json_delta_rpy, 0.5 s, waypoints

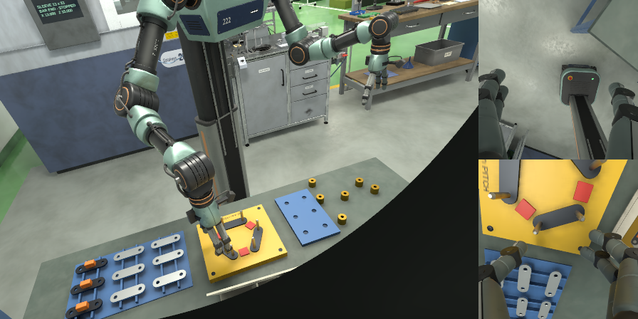R 405 -506 82, 0 0 -100, 97 -23 0, 73, tips 0 -49 146, 12 46 147, -12 36 146. L 497 261 210, 0 0 -100, 0 -100 0, 126, tips 0 75 145, 12 -74 147, -12 -74 147. Base. Camera 843 -761 680, -61 54 -58, 73 67 -14

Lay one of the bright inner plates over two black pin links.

{"right": {"position": {"x": -17.4, "y": -45.7, "z": -5.0}, "rotation": {"roll": 0.1, "pitch": 0.2, "yaw": -39.0}, "grip": 0.76, "thumb": {"thumb_x": 0.0, "thumb_y": -8.3, "thumb_z": 0.0}, "index": {"index_x": 0.0, "index_y": 10.1, "index_z": -0.1}, "middle": {"middle_x": 0.0, "middle_y": 18.5, "middle_z": 0.8}}, "left": {"position": {"x": 0.1, "y": 0.2, "z": -0.1}, "rotation": {"roll": 0.3, "pitch": 0.0, "yaw": 0.0}}, "base": {"forward": -0.1, "left": 0.3, "turn_left": 0.0}}
